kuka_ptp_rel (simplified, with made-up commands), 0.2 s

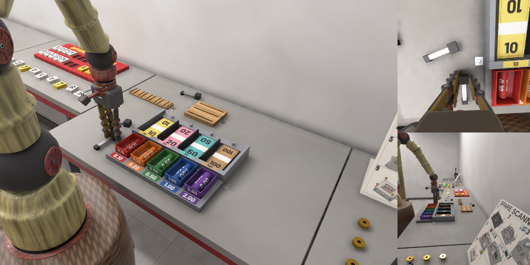R joints -53 -5 41 113 1 30 29, 272 320 17, 0 1 -100, 40 -92 -1, 23. Torso joints 191. Base. Camera 93 -507 630, 43 68 -60, 86 -51 4

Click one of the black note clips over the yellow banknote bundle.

PTP_REL {A1 0.03, A2 -1.26, A3 -1.18, A4 0.42, A5 -0.04, A6 2.00, A7 0.02}
GRIP(12.7)
